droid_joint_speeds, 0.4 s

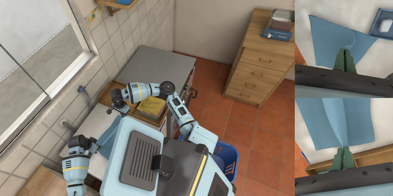R joints 138 40 -95 84 -71 96 -41, 564 -232 962, -9 10 -99, 99 -8 -10, 5. L joints 133 15 -88 67 112 -89 -40, 586 24 962, -11 -28 -95, 99 -8 -9, 4. Torso joints 323. Base. Camera 44 164 2023, 35 -46 -82, -87 -48 -10

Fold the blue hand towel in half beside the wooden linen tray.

[-0.08, -0.13, -0.11, -0.27, -0.06, -0.10, -0.18, 0.94, -0.10, -0.18, -0.05, -0.38, -0.09, 0.00, -0.23, 0.95, 0.003, 0.000, 0.000, 0.000]
